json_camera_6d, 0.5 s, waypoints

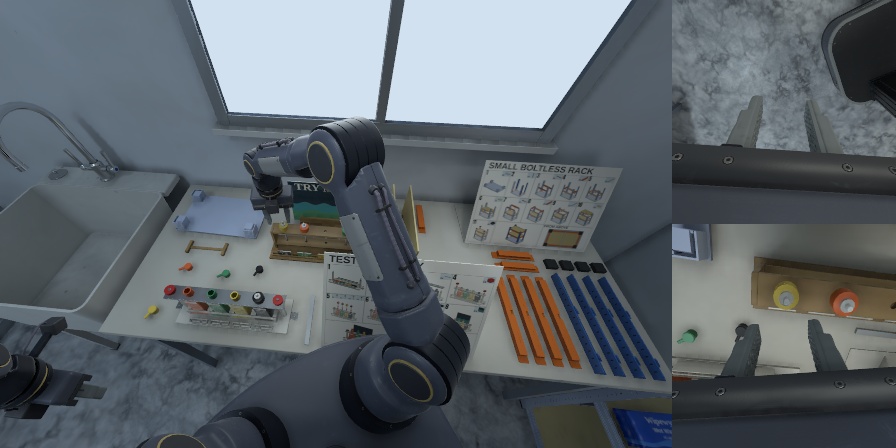R -177 -15 796, 0 61 79, 99 -9 7, 46. L -501 336 517, -1 61 79, 100 8 -5, 40. Base. Head -25 52. Camera 798, 0 -61 -79
{"right": {"position": [-0.177, -0.015, 0.796], "rotation": [-0.109, -0.785, 0.610, 0.994, -0.086, 0.066], "gripper": 0.046}, "left": {"position": [-0.501, 0.336, 0.517], "rotation": [0.093, -0.786, 0.611, 0.996, 0.077, -0.053], "gripper": 0.040}, "base": [0.000, 0.000, 0.000], "head": [-0.435, 0.909]}

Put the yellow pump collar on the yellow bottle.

{"right": {"position": [-0.173, -0.029, 0.809], "rotation": [-0.250, -0.765, 0.594, 0.968, -0.197, 0.153], "gripper": 0.046}, "left": {"position": [-0.501, 0.336, 0.516], "rotation": [0.093, -0.785, 0.612, 0.996, 0.077, -0.053], "gripper": 0.040}, "base": [0.000, 0.000, 0.000], "head": [-0.433, 0.909]}
